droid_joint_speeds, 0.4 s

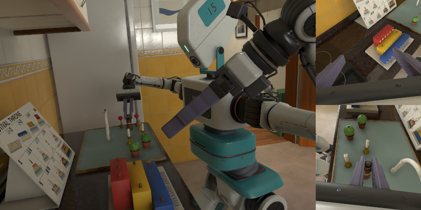R joints 102 109 -87 109 -43 84 -65, 333 -376 118, 27 71 -64, 93 -36 0, 16. L joints 97 84 -45 82 -58 103 -33, 411 437 310, 50 -59 -64, -76 -65 0, 128. Torso joints 301. Base. Camera 626 870 450, -34 -92 -22, -93 36 -8

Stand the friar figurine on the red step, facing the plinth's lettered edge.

[0.17, -0.16, 0.36, 0.56, -0.05, -0.26, 0.98, 0.91, 0.00, 0.00, 0.00, 0.00, 0.00, 0.00, 0.00, 0.00, -0.001, 0.000, 0.000, 0.000]
